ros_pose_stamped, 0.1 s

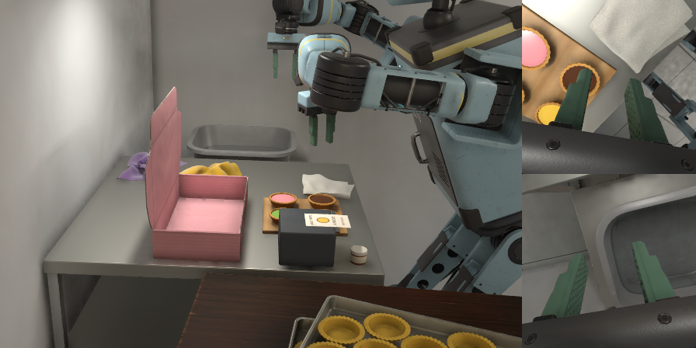R 443 -337 244, 0 13 -99, 100 -2 0, 44. L 358 45 160, -4 -6 -100, -91 -41 7, 33. Base. Camera 501 1438 580, 0 -94 -35, -100 -1 3
right_pose: {position: {x: 0.4428, y: -0.3370, z: 0.2443}, orientation: {x: -0.713, y: -0.698, z: -0.047, w: 0.045}}
right_gripper: {position: 0.0439}
left_pose: {position: {x: 0.3579, y: 0.0448, z: 0.1603}, orientation: {x: 0.840, y: -0.541, z: -0.002, w: 0.037}}
left_gripper: {position: 0.0329}
base: {forward: 0.0000, left: 0.0000, turn_left: 0.000}

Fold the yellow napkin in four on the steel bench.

right_pose: {position: {x: 0.4427, y: -0.3369, z: 0.2445}, orientation: {x: -0.713, y: -0.698, z: -0.048, w: 0.045}}
left_pose: {position: {x: 0.3609, y: 0.0441, z: 0.1662}, orientation: {x: 0.807, y: -0.590, z: -0.002, w: 0.022}}
left_gripper: {position: 0.0359}
base: {forward: -0.0002, left: 0.0001, turn_left: 0.000}
